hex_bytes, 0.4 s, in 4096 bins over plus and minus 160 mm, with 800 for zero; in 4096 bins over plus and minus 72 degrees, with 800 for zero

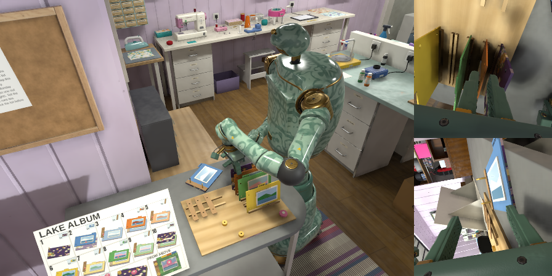R 29 879 1016, -80 18 -58, 10 98 17, 64. L 78 797 851, 19 98 -6, -36 12 93, 14. Base. Camera 936, -4 59 81, 100 7 0

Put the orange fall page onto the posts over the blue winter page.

80080080080080080069F7FF7FF91D8017FC800DF8800800800
